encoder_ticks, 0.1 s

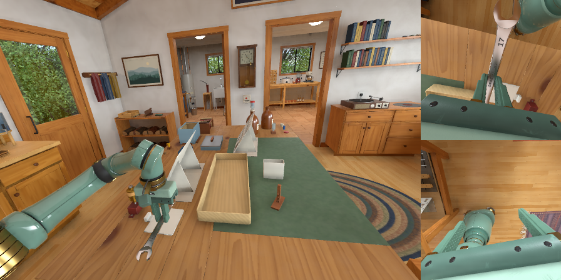R joints 137 48 -100 98 159 -127 92, 504 -253 270, 0 0 -100, 6 -100 0, 110. L joints 124 75 -85 108 159 -143 -7, 445 399 227, 1 0 -100, -99 17 -1, 16. Torso joints 210. Base. Camera 632 -17 630, -5 93 -36, 100 2 -8
3608,2590,913,3160,3858,603,3096,110,3458,2898,1082,3282,3861,420,1970,16,210,0,0,2048

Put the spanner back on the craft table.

3608,2590,913,3161,3858,603,3097,110,3459,2898,1082,3282,3863,419,1971,0,210,21,-4,2051
